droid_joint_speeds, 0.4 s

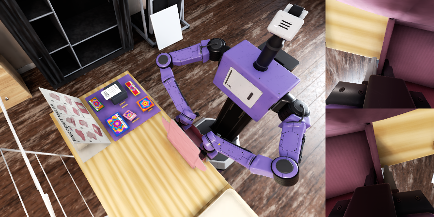R joints 73 37 80 113 -80 -106 113, 393 -124 834, 1 -19 -98, 0 -98 19, 21. L joints 95 32 58 114 -76 -83 107, 396 122 842, 1 15 -99, 0 -99 -15, 17. Torso joints 788. Base. Camera 820 219 2000, -32 -38 -87, -79 62 2

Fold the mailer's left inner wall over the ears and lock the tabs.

[0.00, 0.00, 0.00, -0.01, 0.00, 0.00, -0.01, 0.83, -0.03, -0.10, -0.05, -0.09, 0.01, -0.04, 0.02, 0.85, 0.000, 0.000, 0.000, 0.000]
